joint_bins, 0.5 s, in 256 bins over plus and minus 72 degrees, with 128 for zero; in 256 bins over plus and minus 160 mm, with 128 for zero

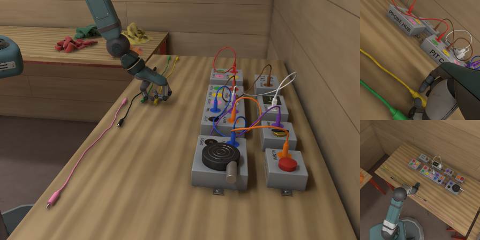R joints 36 44 117 -18 6, 500 -294 3, 4 5 -100, 75 -66 0, 7, tips 18 31 106, 18 63 108, 7 43 74. Torso joints 681. Base. Camera -84 -1176 481, 55 70 -46, 79 -61 0

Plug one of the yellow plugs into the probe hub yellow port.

128 130 127 127 128 0 129 135 126 129 121 125 128 128 126 128 128 128 128
